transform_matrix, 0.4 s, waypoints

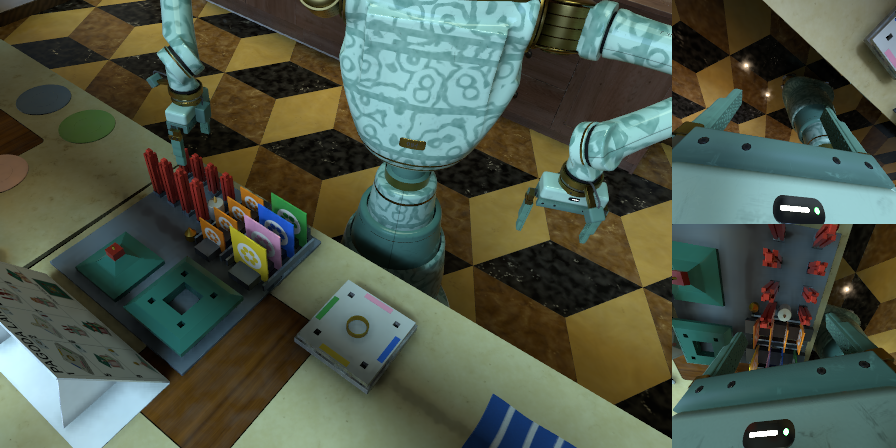R 263 -481 228, 2 -3 -100, -100 4 -2, 110. L 348 296 264, -1 -1 -100, 0 -100 1, 110. Base. Camera 1108 12 1009, -66 -12 -74, -23 97 5
right matrix: -0.044 -0.999 0.016 0.263 -0.998 0.043 -0.033 -0.481 0.033 -0.017 -0.999 0.228; gripper: 0.110
left matrix: 1.000 0.000 -0.008 0.348 0.000 -1.000 -0.008 0.296 -0.008 0.008 -1.000 0.264; gripper: 0.110
base: 0.000 0.000 0.000

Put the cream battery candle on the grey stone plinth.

right matrix: 0.520 -0.854 0.032 0.266 -0.853 -0.521 -0.030 -0.462 0.043 -0.012 -0.999 0.225
left matrix: 1.000 0.000 -0.008 0.348 0.000 -1.000 -0.007 0.295 -0.008 0.007 -1.000 0.263
